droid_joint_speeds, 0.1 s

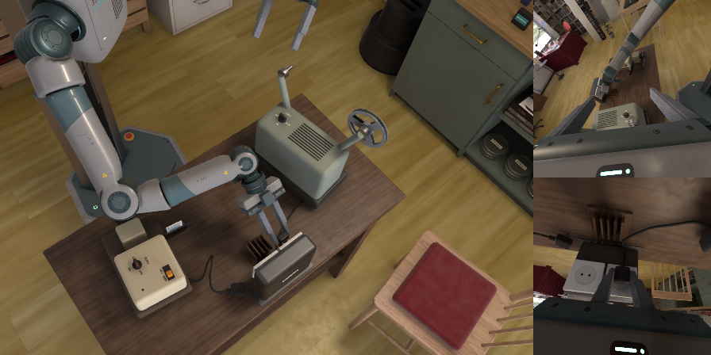R joints 42 38 -45 93 10 -86 71, 759 -414 124, 57 -43 -70, 60 80 1, 35. L joints 75 26 -46 90 -71 86 -61, 614 -1 467, -15 -79 -60, -85 41 -33, 128. Torso joints 853. Camera 757 -965 1429, -6 49 -87, 97 24 7

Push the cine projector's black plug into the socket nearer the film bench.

[0.10, -0.02, 0.09, -0.23, 0.25, 0.09, -0.15, 1.00, 0.00, -0.01, -0.01, -0.03, 0.00, 0.00, -0.02, 0.00, 0.000]
